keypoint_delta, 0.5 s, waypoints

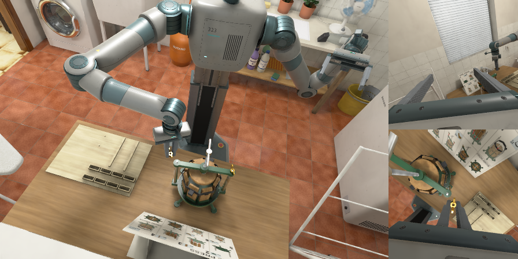R -8 845 504, -1 100 0, -95 -1 -31, 17. L 604 543 678, -54 7 -84, -82 16 55, 128. Base. Camera 1148, 8 80 60, 99 -11 0

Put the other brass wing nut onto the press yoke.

R530523488486499494518499503 L500500500500500501500500501 B500500500
